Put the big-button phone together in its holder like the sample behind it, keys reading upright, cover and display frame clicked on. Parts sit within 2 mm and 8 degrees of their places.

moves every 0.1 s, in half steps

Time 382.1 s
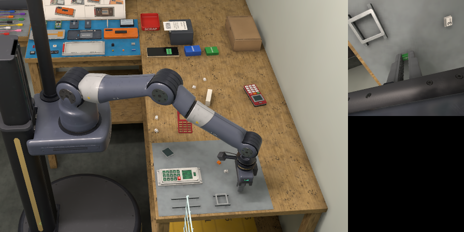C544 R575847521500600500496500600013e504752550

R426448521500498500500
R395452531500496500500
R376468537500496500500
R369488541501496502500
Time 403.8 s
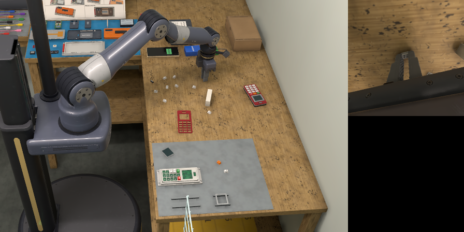C544 R551850677500600500533500406013e492750632

R493466481
R488452459500502500500
R476446425500504500500
R468450393500506500500
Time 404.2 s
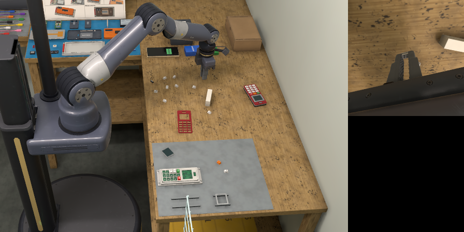C544 R549841668500600500532500405013e489738626

R463466376500506500500
R461484373498506501500
R460494371498506501500
R462498370500506500500
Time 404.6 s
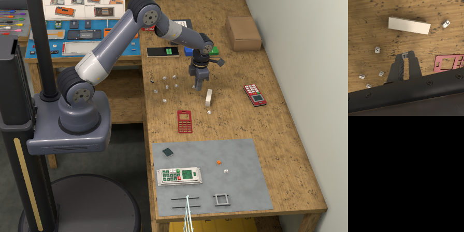C544 R541837641500600500527500404013e484722612

R461498368500506500500
R460498371498506501500
R461498373498506501500
R460498371500506500500
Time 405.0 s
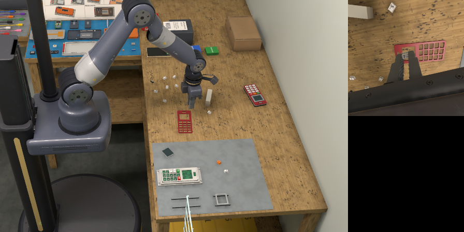C544 R532837613500600500523501403013e480713598

R462500370500506500500
R463500372498506501500
R463498372497506499500
R461498373497504499500
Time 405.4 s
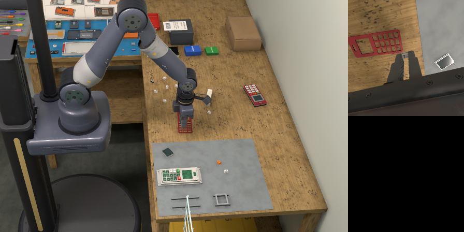C544 R524837585500600501518501402013e476709583

R462500370498506501500
R463502372500506500500
R464506374500506500500
R464512375498506501500
